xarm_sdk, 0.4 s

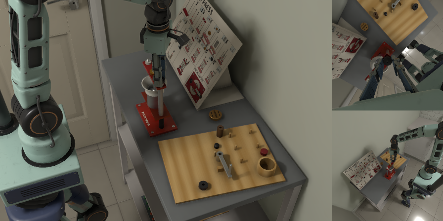R 404 94 239, 0 0 -100, -58 -82 0, 28. Base. Camera 82 -848 1089, 24 66 -71, 94 -35 -1
arm.set_servo_cartesian([403.7, 94.4, 238.9, 179.9, -0.2, -35.3])
arm.set_gripper_position(171)
base.move(0.0, 0.0, 0.0)

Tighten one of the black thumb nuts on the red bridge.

arm.set_servo_cartesian([405.0, 93.0, 238.8, 180.4, 0.0, -85.4])
arm.set_gripper_position(97)
base.move(-0.1, -0.1, 0.0)
